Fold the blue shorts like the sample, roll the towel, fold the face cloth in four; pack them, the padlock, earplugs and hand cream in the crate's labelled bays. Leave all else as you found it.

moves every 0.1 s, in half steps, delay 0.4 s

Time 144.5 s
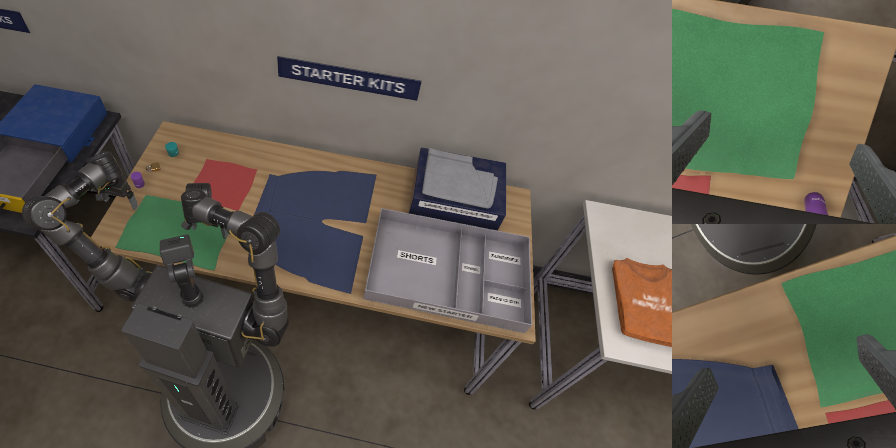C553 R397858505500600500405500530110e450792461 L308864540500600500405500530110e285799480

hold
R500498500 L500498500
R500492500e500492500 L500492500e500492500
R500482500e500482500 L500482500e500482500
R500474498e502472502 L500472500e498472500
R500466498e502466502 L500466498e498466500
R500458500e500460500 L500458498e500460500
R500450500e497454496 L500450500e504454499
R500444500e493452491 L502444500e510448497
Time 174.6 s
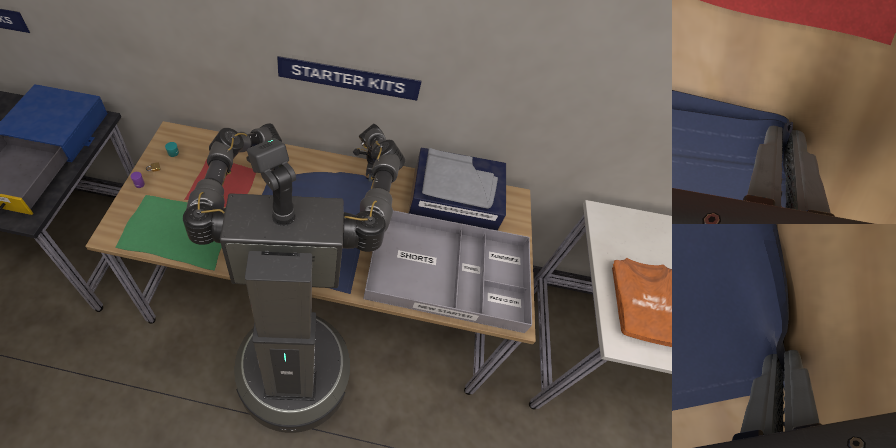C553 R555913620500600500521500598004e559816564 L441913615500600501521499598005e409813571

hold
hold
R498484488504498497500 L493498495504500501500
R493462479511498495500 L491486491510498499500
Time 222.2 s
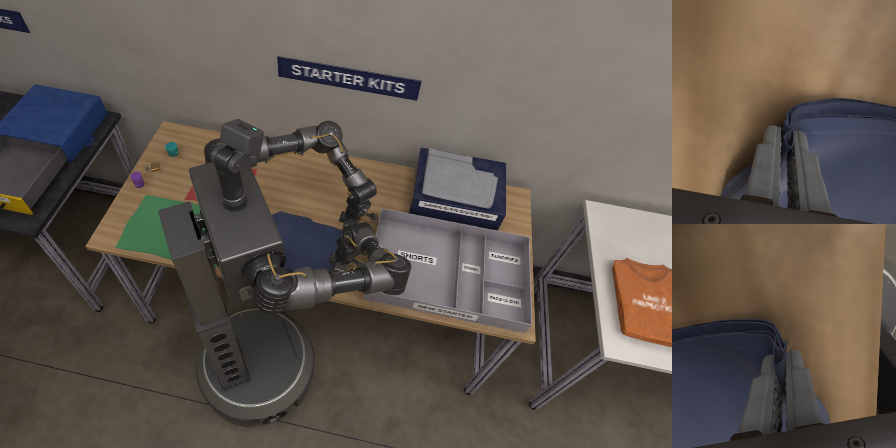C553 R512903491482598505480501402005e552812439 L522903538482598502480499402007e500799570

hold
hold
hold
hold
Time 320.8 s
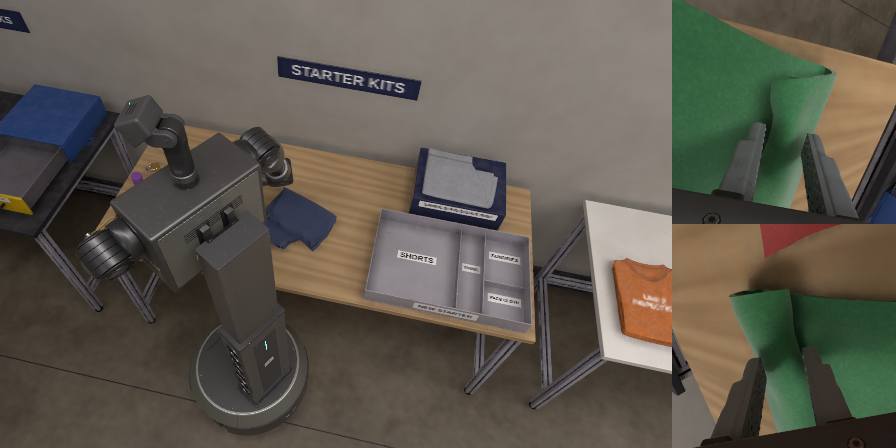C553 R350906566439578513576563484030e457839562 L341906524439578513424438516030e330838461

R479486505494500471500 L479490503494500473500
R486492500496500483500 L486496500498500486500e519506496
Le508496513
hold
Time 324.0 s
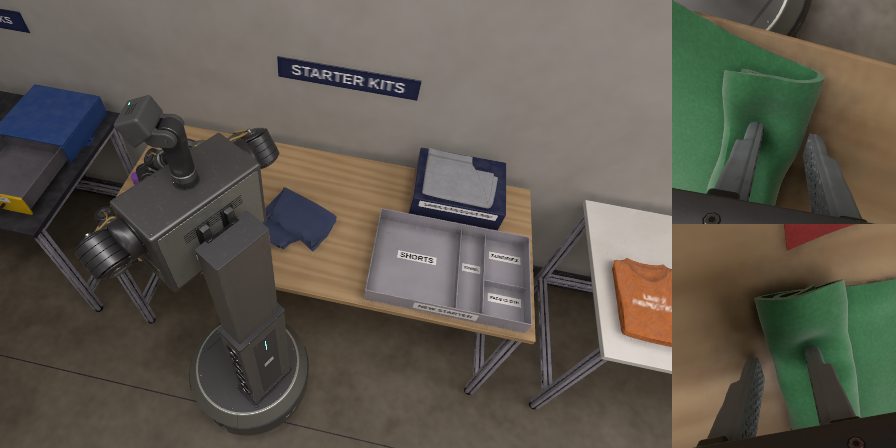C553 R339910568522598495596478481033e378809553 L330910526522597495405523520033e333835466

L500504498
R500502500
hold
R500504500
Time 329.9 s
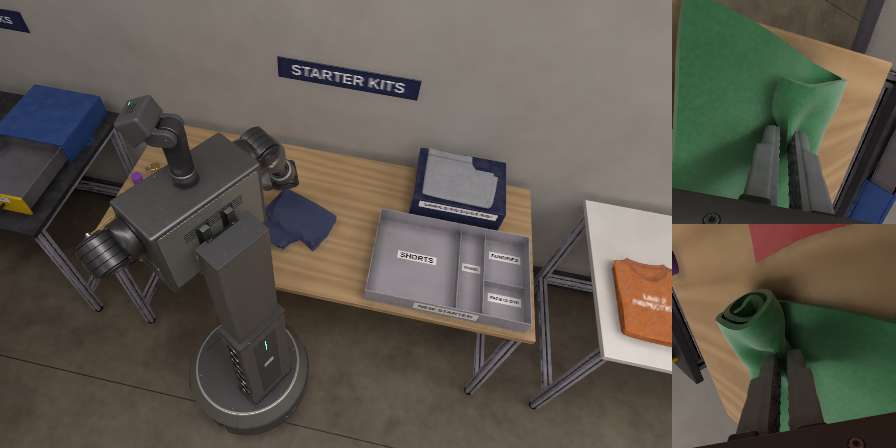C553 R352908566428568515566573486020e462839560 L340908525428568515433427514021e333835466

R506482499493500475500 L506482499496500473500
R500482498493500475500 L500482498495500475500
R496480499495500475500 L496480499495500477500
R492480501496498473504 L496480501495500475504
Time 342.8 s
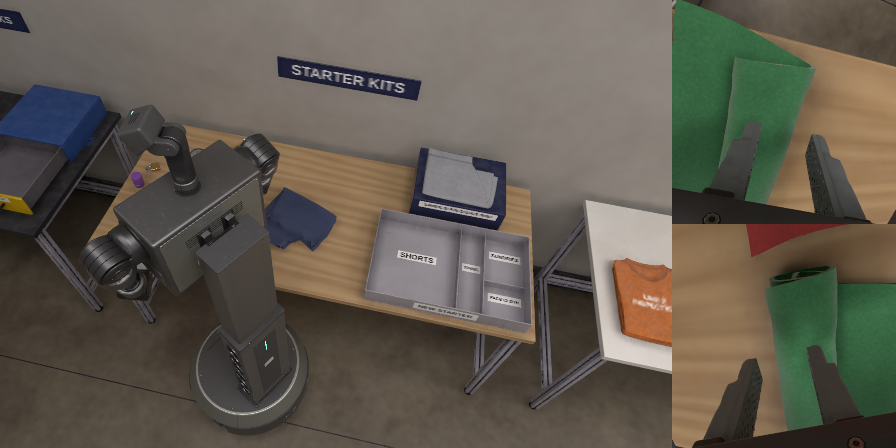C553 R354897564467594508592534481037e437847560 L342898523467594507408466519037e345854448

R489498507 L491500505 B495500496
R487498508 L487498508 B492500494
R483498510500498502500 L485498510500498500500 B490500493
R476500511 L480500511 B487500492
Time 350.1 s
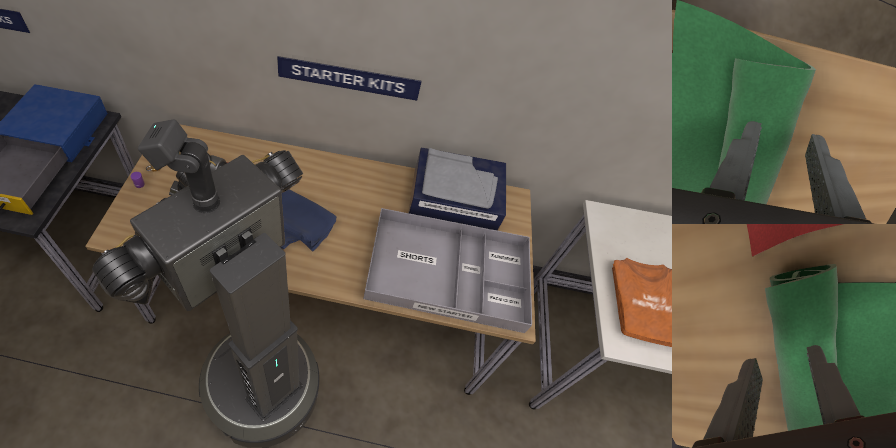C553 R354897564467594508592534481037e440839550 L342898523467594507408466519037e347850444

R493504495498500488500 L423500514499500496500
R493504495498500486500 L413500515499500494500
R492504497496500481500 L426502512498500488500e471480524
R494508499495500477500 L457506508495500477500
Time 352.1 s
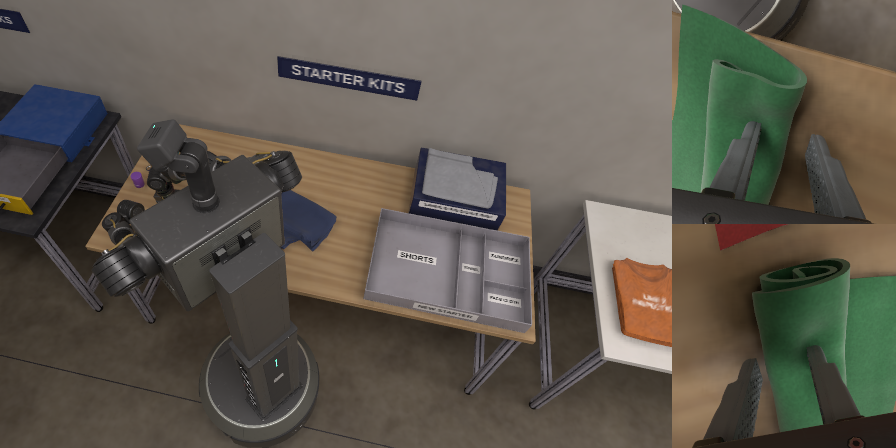C553 R350909563519598496596481480037e396811541 L336909524525597495405526520037e345839464

R502504500 L502502500
hold
L500504498
R500502502
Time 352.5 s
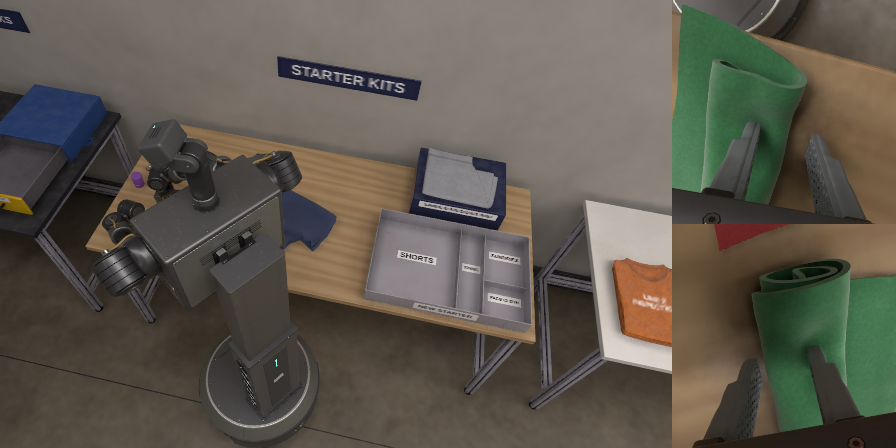C553 R350909563519598496596481480037e396811541 L336909524525597495405526520037e345839464

hold
R502504500
L502502500
hold
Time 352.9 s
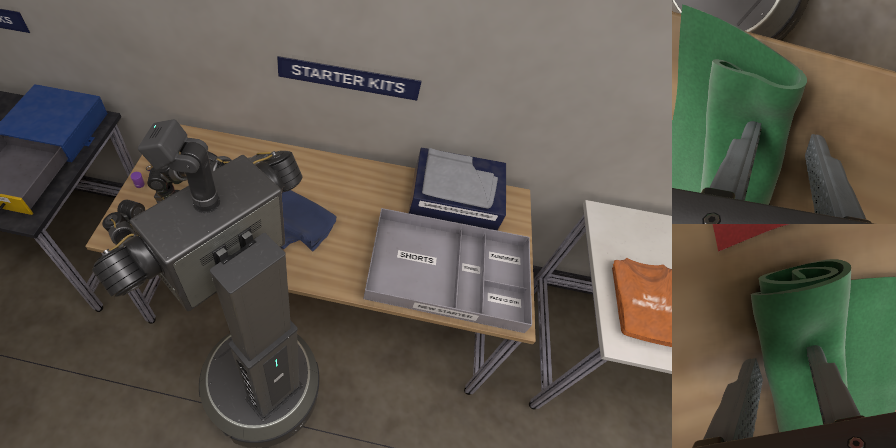C553 R350909563519598496596481480037e396812541 L336909524525597495405526520037e345839464

hold
R504502501500500500495e506508501 L504502499500500500495
R506502499500500500488e512514504 L506502499500500500488
R510504497e516518504 L508502499
R510504497500500500482e516520504 L508502499500500500491
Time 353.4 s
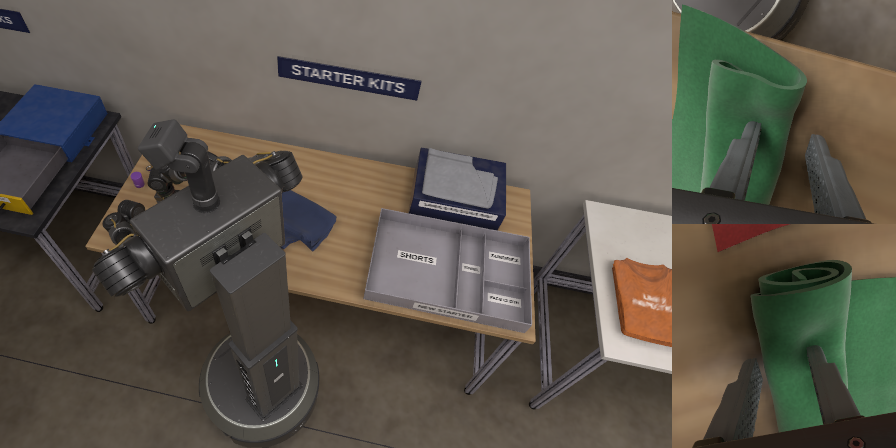C553 R350909563519598496596481480037e396812541 L336909524525597495405526520037e345839463

R508502499e518520502 L508502497
R508502499500500500490e518522502 L506504497500500500491
R508502499500500500490 L508504497500500500491
R510504499500500500490 L508504497500500500495
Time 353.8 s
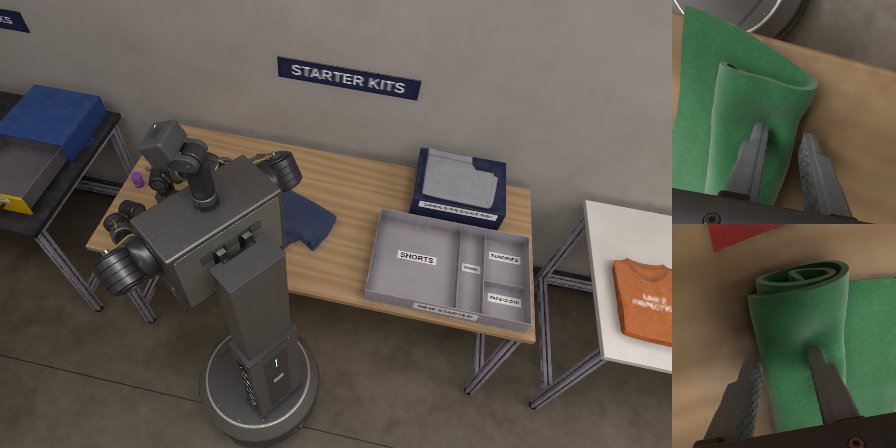C553 R351910563519598496596481480037e399815541 L338909524525597495406526520019e347839463

R506504499500500500490 L506504497500500500495
R504504499500500500490
hold
hold
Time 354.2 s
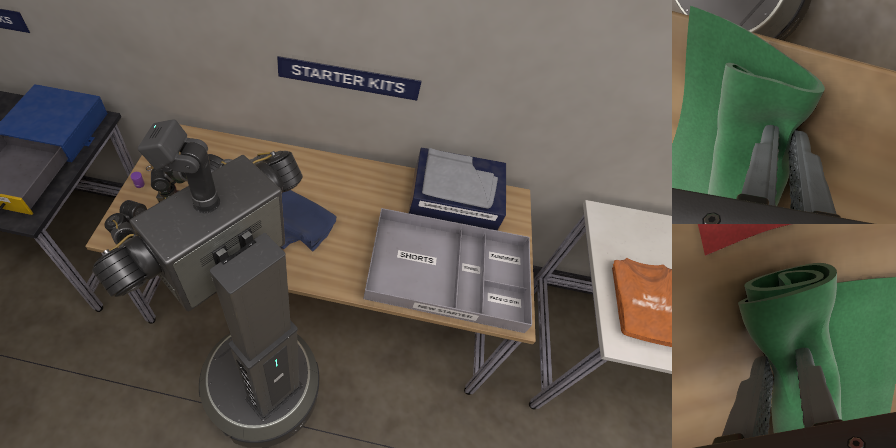C553 R352909563519598496596481480020e401818542 L339909523526597495406526520011e348840463

R502506500498500500493
R502506500498500500493
R502506500500500500494
R502508500500500500494
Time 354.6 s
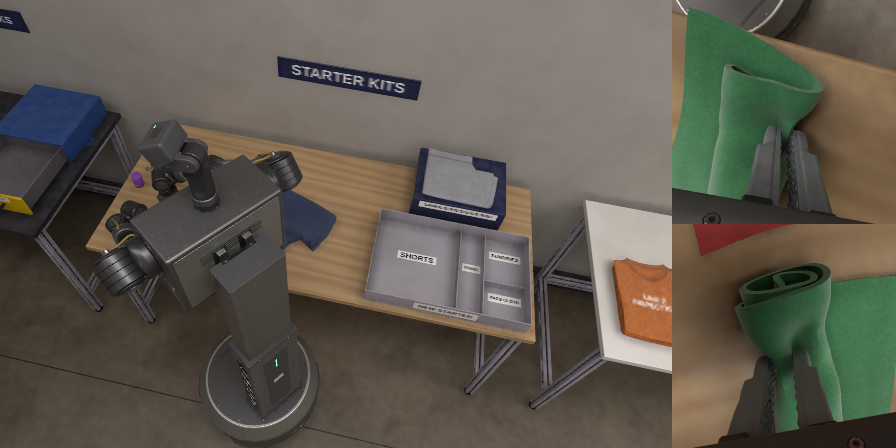C553 R353909563518598497596481480014e402818542 L339909523526597495406526520007e348840463

R502508500500498500494
hold
R502508500500500500500
hold
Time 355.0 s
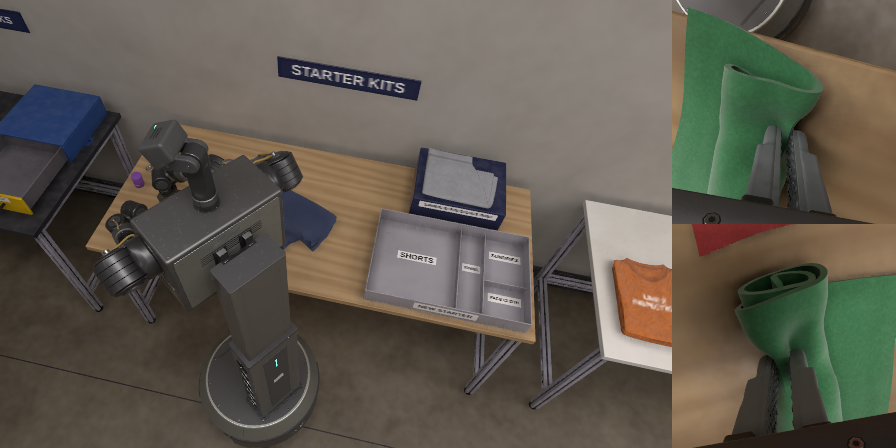C553 R353909563518598496596481479011e402818542 L340909523526597495406526520007e348840463

hold
R502504500503500510500 L502502498500500516500
R504502501505500523500 L502500498504500531500
R510500499504500529500 L506496499507500539500
R512496500504500529500 L506494497507500541500
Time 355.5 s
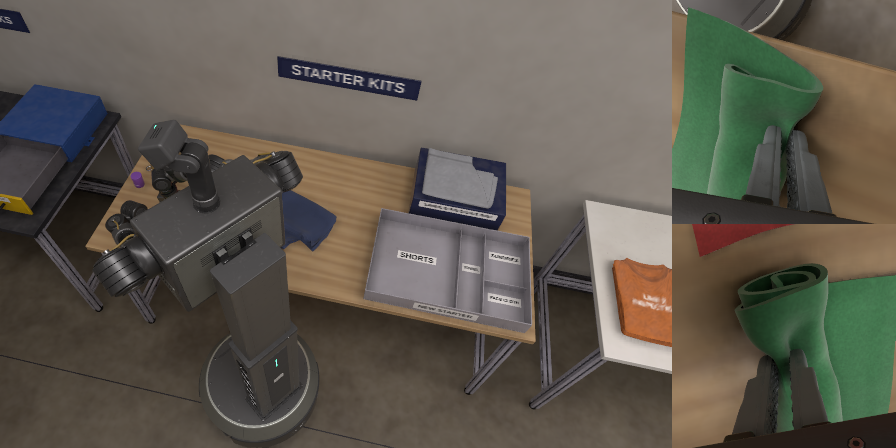C553 R353909563518598496596481480011e402818542 L340909523526597495406526520007e348840463

R510496499506500533500 L506492497507500539500
R508496499507500537500 L506492497507500539500
R508494497509500540500 L506492497509500540500
R508490497509500540500 L508490497509500540500
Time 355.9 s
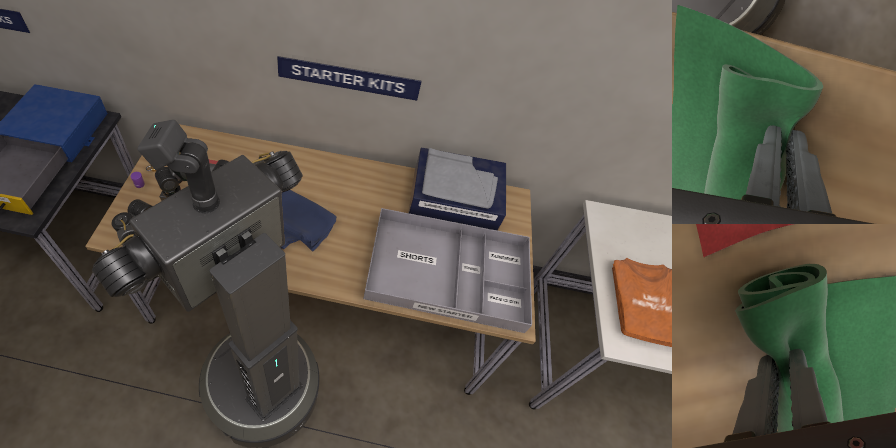C553 R353908563506600499598494479010e412827544 L340908523509600498403509520007e352845458

R510490497509500540500 L511490495509500538500
R511492495507500539500 L511492495507500537500
R511492495507498539500 L511494495507500537490
R513492496509498540500 L511494495507500537500
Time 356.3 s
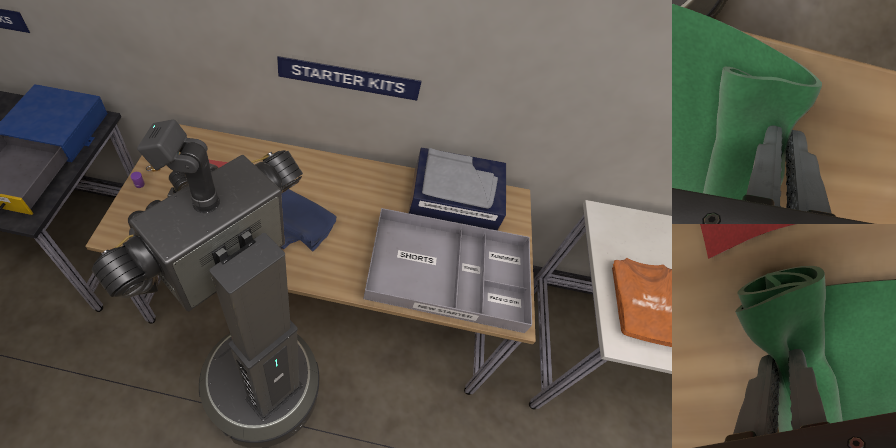C553 R355907563483598504596518479010e431840542 L342906523481598503404481520006e350848450

R517492494509500540500 L517494494509500536500
R519494492509500542500 L519494492509500538500
R521492493509500542500 L521494491507500539500
R525494493509500540500 L525496491507500535500
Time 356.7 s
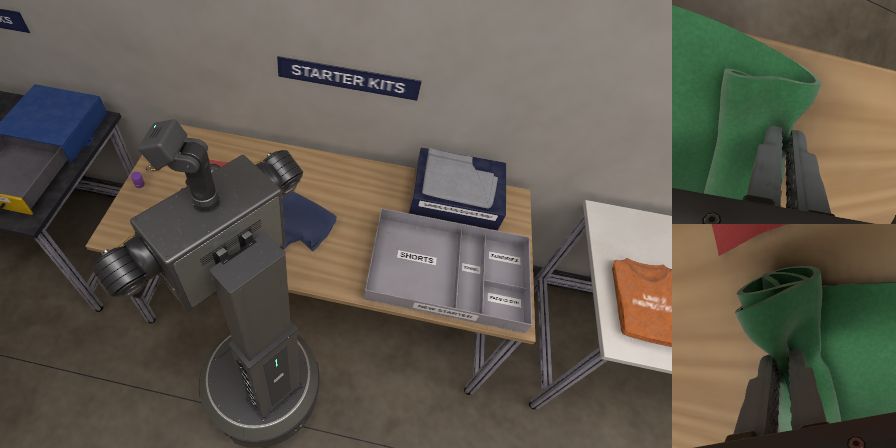C553 R357905562458590509588543481010e451847541 L344905522456590508412456518006e343847449

R540498489506500527500 L538500489505500523500
R554504485 L552504485
R559510484 L559512482
R555518483 L557520481
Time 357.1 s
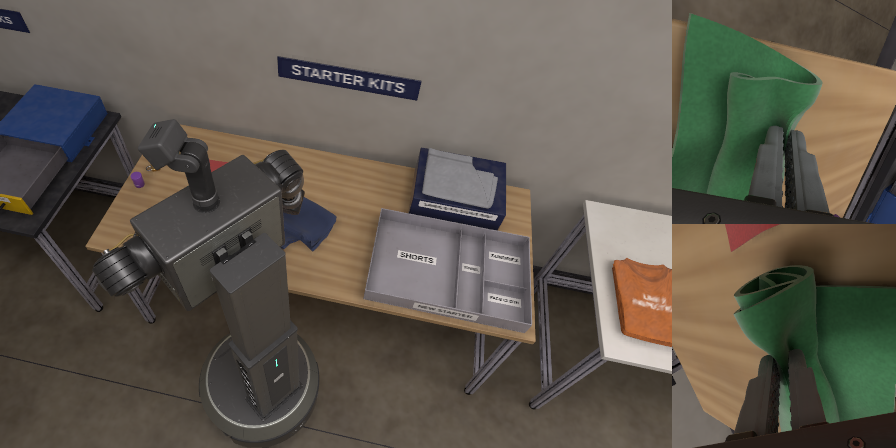C553 R362904560434573513572568485009e474851537 L348903520432572514430431515005e343842457

R549522484 L550524485
R542522487 L542522487
R527516494 L525514491
L509508495
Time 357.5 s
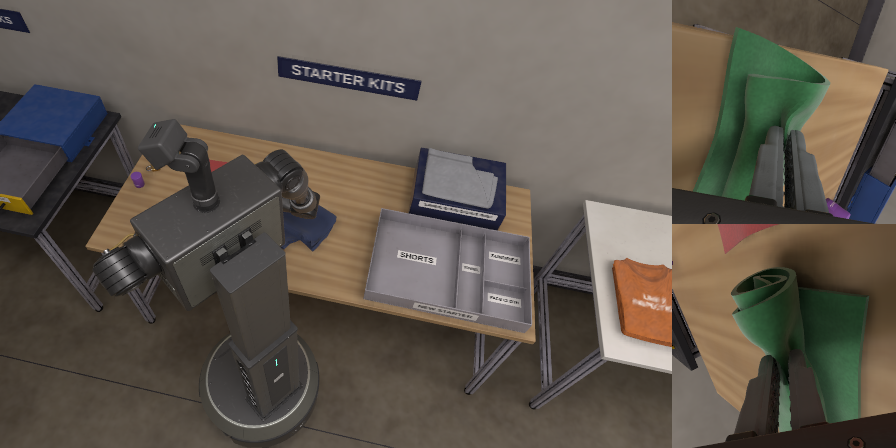C553 R371905558428568515566574486009e484851534 L357904518427567515434426513004e348843458

hold
hold
L500500500
R504502501500502498500 L502500500
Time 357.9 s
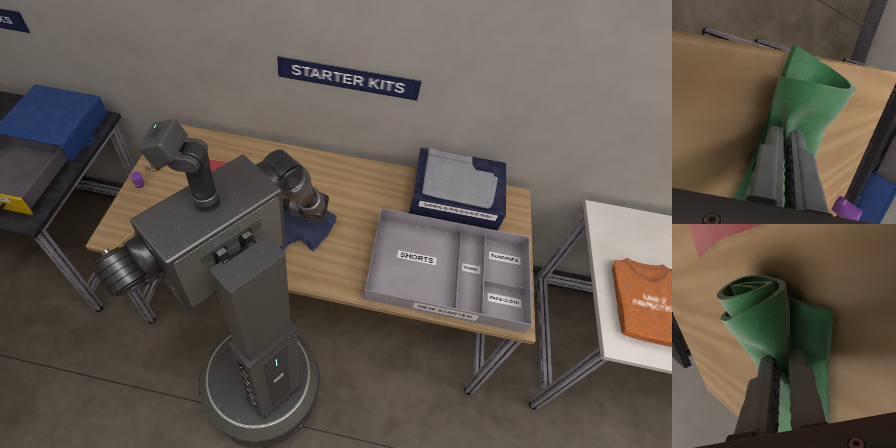C553 R379908555427567515565574486009e492850531 L366908515427567515434426513004e355844459

R510500501 L504500499500500502500
R512500500500502498513 L504498499500500500516
R510500499501500496500 L504498499498500498500
R506500501501500494500 L504498499499500496500
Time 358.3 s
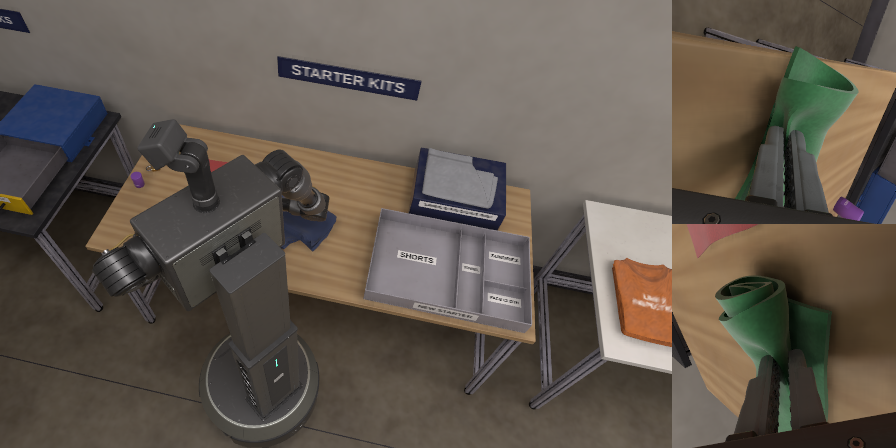C553 R379908555427567515565574486009e492850531 L366908515427567515434426513004e355844459

R502496500499500494500 L504496499499500496500
R504496499498500488509 L506496499497500490510
R511494495495500477500 L512494498495500477500
R508480497494500471500e474496529 L510482497494500471500
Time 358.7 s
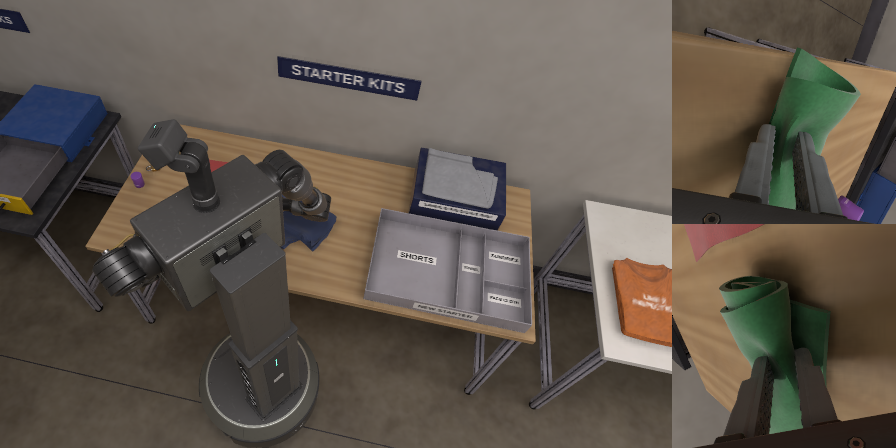C553 R381908555428568516566573486022e493849531 L367908515428568515434426514020e355845459

R500460500492500469500 L502460498494500469500
R488448502494500473505 L490448501495500475506
R477446507497500479500 L479446503496500481500
R473450506496500485504 L473450506496500487504
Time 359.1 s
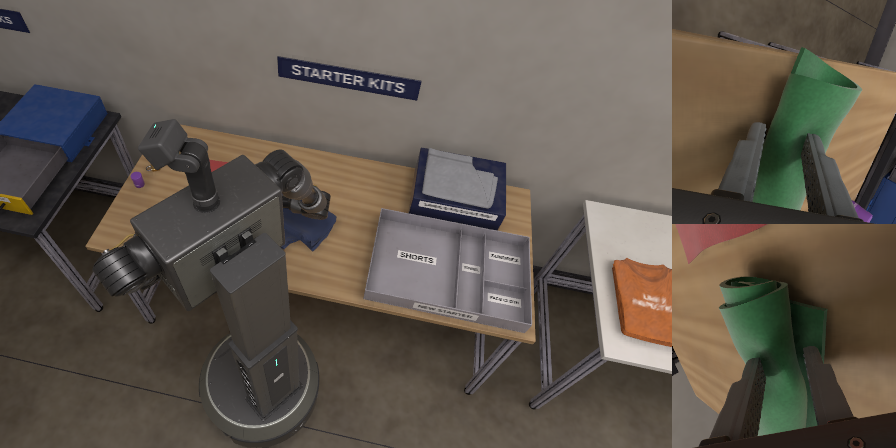C553 R383907554436576514574565484031e491848535 L369907515436576513426435516030e354847454

R471450506496500487500 L473452506497500490500
R475460505497500490500 L481462506499500492500e520508489
R486480502 L490480501e515504494
R496494499 Le506500501
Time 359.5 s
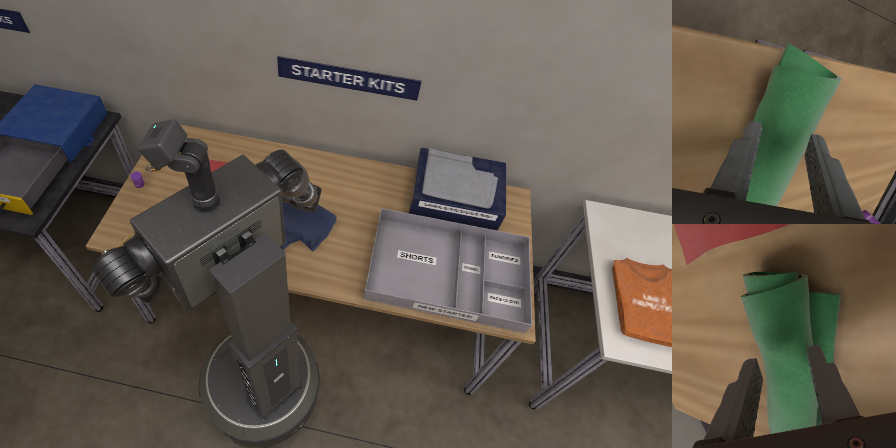C553 R380897555450586512584552482040e478847543 L366897515450586510416449518040e355851446

hold
hold
hold
hold
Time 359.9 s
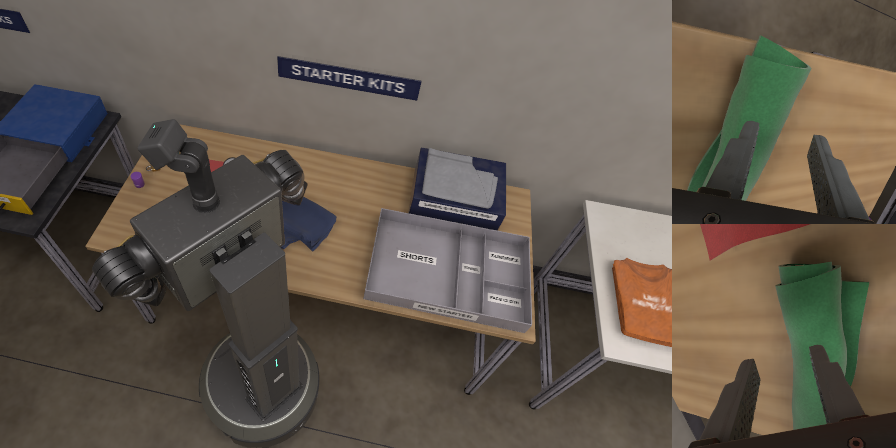C553 R376891556454588511586547481040e469846547 L363891516454588510414453518040e358852444

R498490512495510491500e468484526
R497476524490520485500e438460558
R494468531489526480500e431416606
R498472532489528478500e437382627
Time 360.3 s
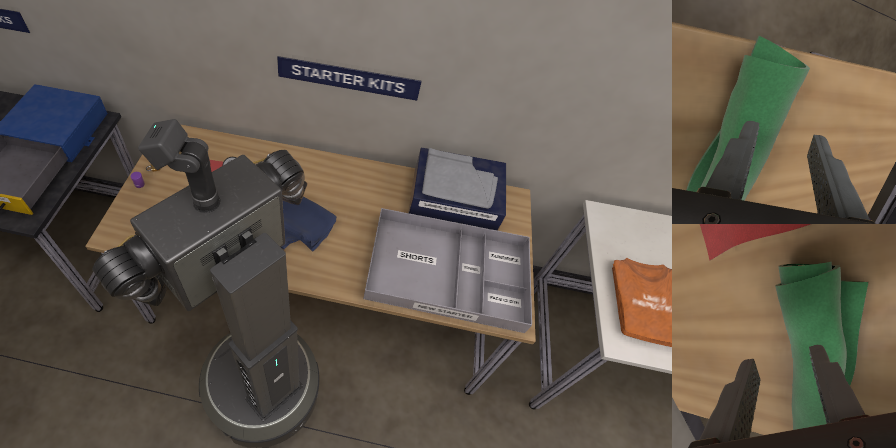C553 R377891556455588510586547481040e469845547 L363890516454588510414453518040e357852444

R503472537489530478500e438368619
R506470533487530478500e438380587
R504468531487530478500e437388564
R502468531487530478500e439398546
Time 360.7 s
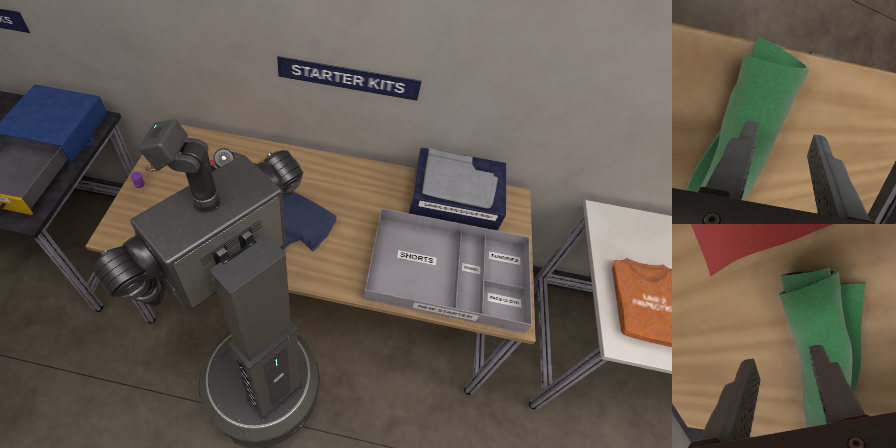C553 R376887559463592510587539470040e460838558 L363890516454588510414453518040e357852444

R502470531487528478500e443408533
R500468530487528478500e446416523
R500468530487528478500e448422515
R500468528489526480500e452430510
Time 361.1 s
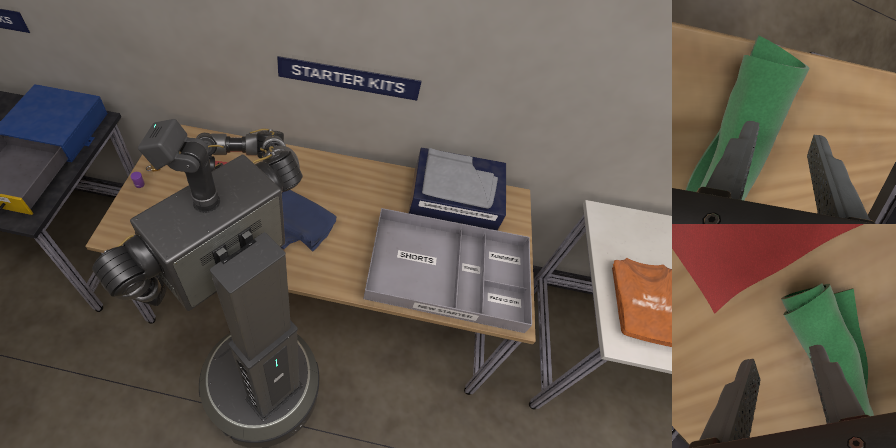C553 R376881566479597509583523449040e448813577 L363890516454588510414453518040e357852444

R500478516494518487500e469456504
hold
hold
R500500500
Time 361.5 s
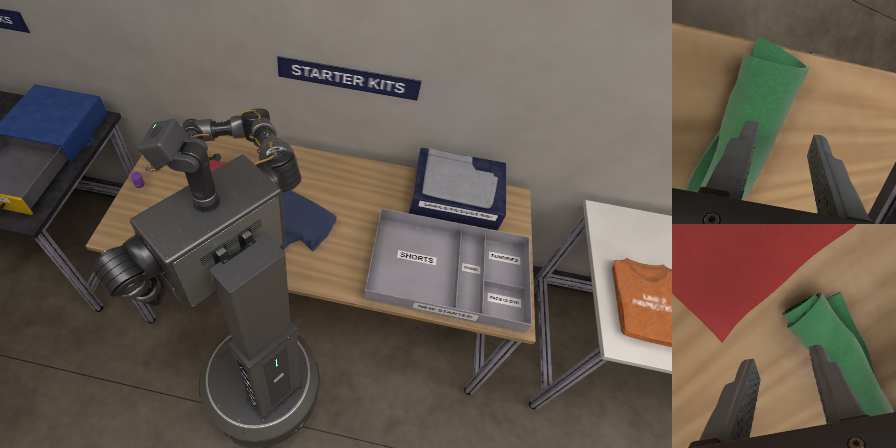C553 R376874573496600502571504430040e435793583 L363891516454588510414453518040e357852444

hold
L500500502
L501498510502502498500
L501494524508508499500
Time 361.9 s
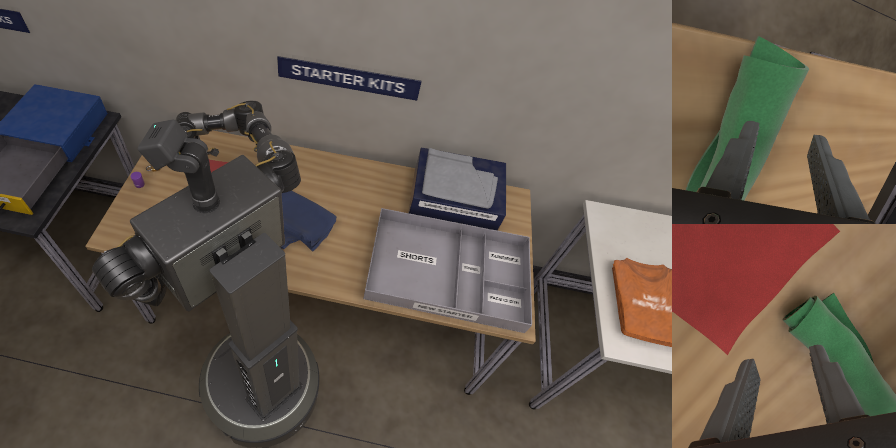C553 R376872574500600500567500426040e433790583 L363890516454588510414453518040e357852444

L502490543514514498500
L504488559520520499500
L507484572523524497500
L508482578525530495500
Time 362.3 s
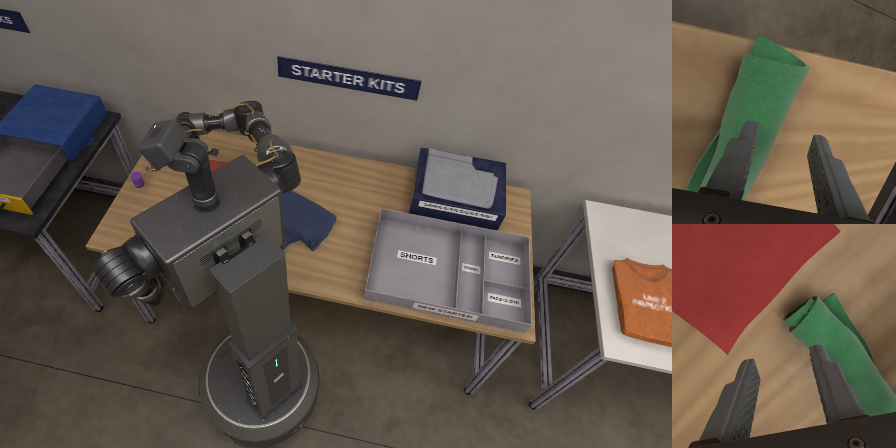C553 R376872574500600500567500426040e433790583 L363890517454588510414453518040e357852445

L511480580525536493500
L512480576521542491500
L511482566517546490500e419434546
L505488551510546489500e415422549
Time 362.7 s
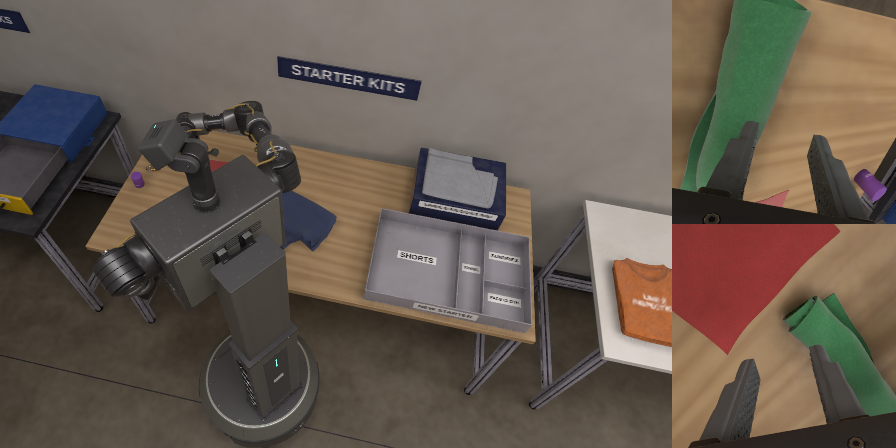C553 R376872574500600500567500426040e433790583 L364888528457586527416451523040e350848450

L494494533501546490500e413412547
L478500515493544491500e416404541
L460504497483538492500e419398536
L438502478475532493500e423390532
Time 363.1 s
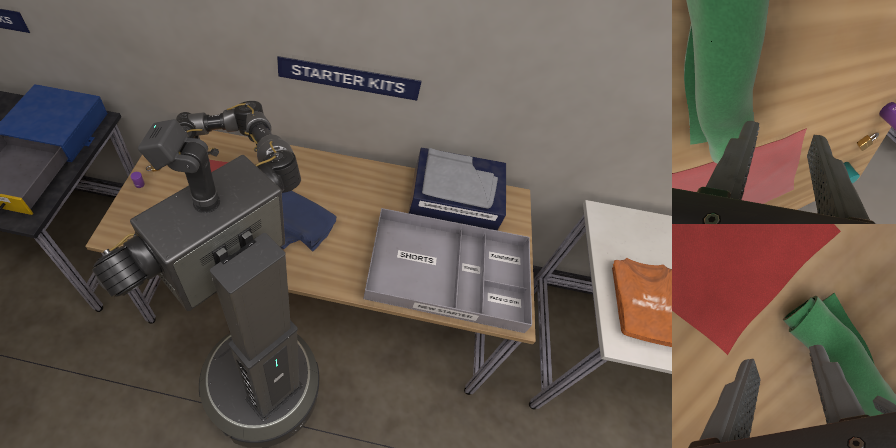C553 R376872574500600500567500426040e433790583 L366884544474582552423450541040e331833462

L420500463469524494500e430386525
L404494451464516495500e435382518
L395484442462508497500e444384511
L389474437462502497500e453390506
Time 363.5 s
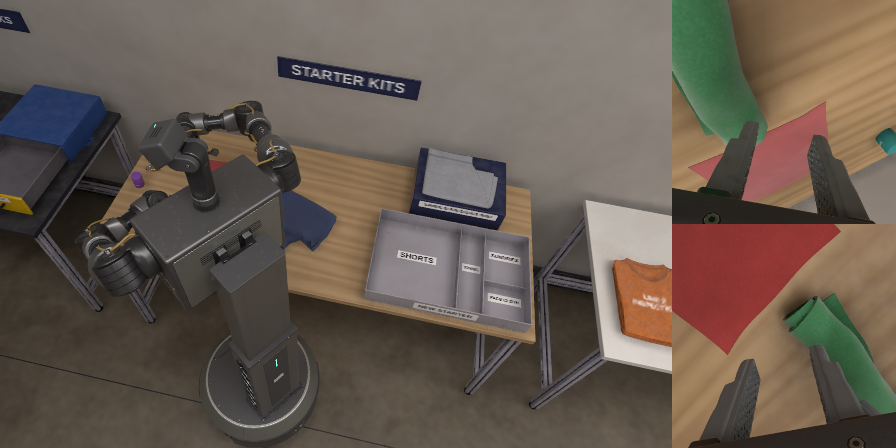C553 R376872574500600500567500426040e433790583 L361884547494586551436458564040e315813470

L394466435464496499500e462396501
L401458438468492500500e470406498
L413456442472488500500e476418495
L428460450476488499500e483432494
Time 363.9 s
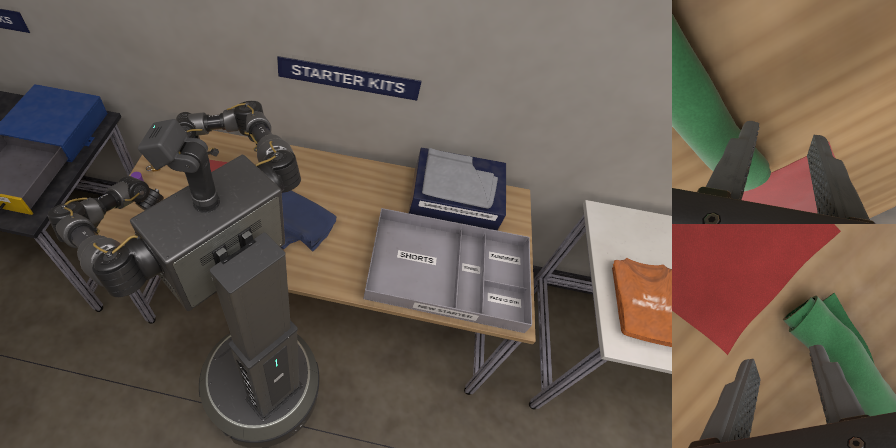C553 R376872574500600500567500426040e433790583 L342883536500596529442476578040e303791472

L443466460480488499500e489450494
L461474473486492500500e494464497
L478484483492496501500e498478502
L491492493496498499500
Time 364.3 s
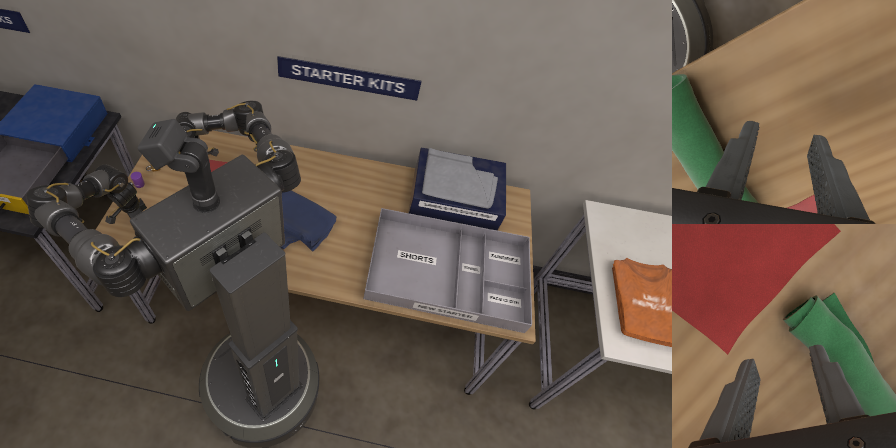C553 R376872574500600500567500426040e433790583 L324876525500599511438491578040e298777471

hold
hold
hold
hold
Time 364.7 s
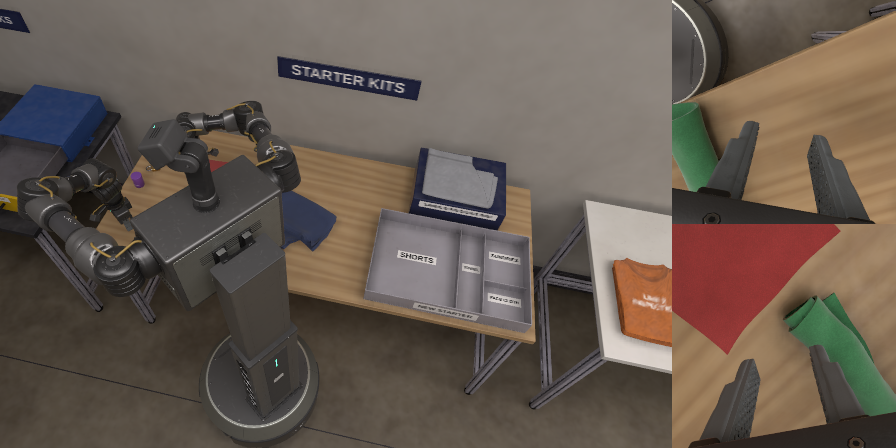C553 R376872574500600500567500426040e433790583 L315870519500600501433499574040e297769470

hold
L502500500
hold
L502500500
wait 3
B501500503
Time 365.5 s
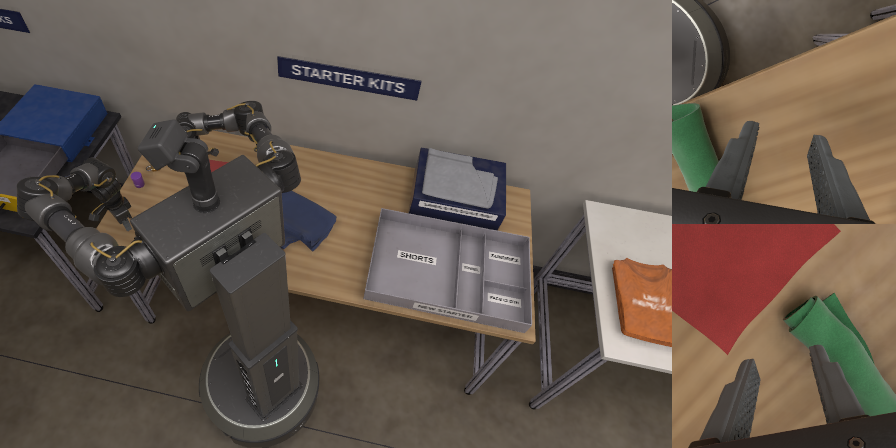C553 R376872574500600500567500426040e433791583 L315870519500600500433500574040e297769470

B506500513
B512500529
L496502499 B518501545
R490502501 L492504499 B523501558
B527502567
R494500497500498500500 L497502496 B530502573
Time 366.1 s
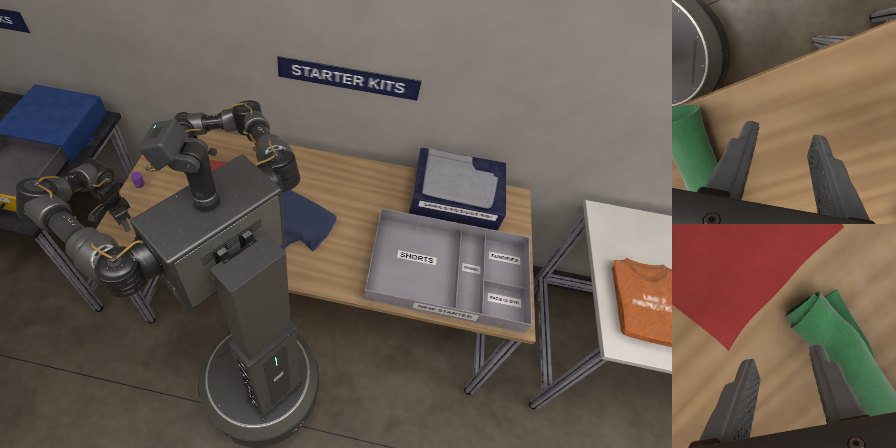C553 R371872574500600500570500429040e426791584 L312869516500600500430500572040e294769467

B531502577
B532502576
L500498500 B530502573
B527502565
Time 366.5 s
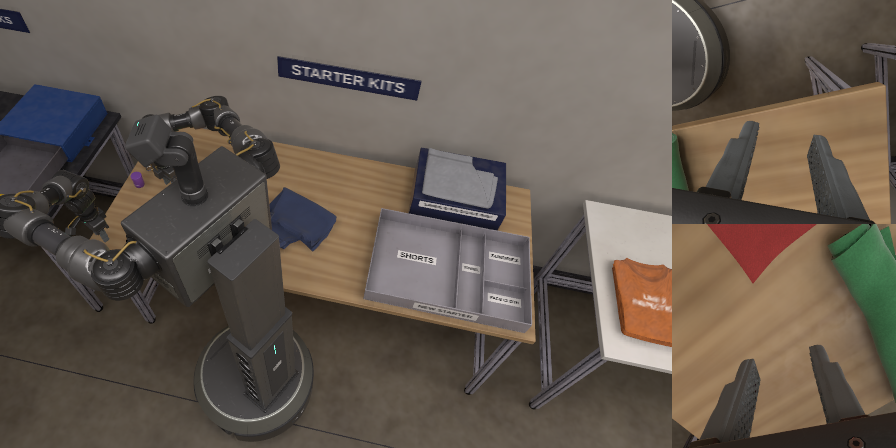C553 R343873569500600500580500441040e402791588 L294870503500600500420500560040e287769454

B523501556
B517501542
R506498501 B511501527
R508498503 L508496503 B506500512
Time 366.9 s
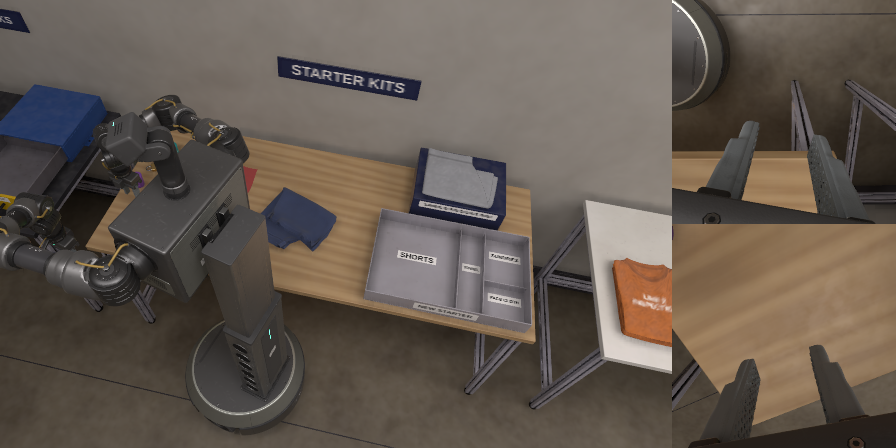C553 R305873554500600500592500462040e354791585 L273870479500600500408500539040e276769426

R507498505500502500500 L505496505 B509500502
B520500499
L497502504 B535500500
B547500499
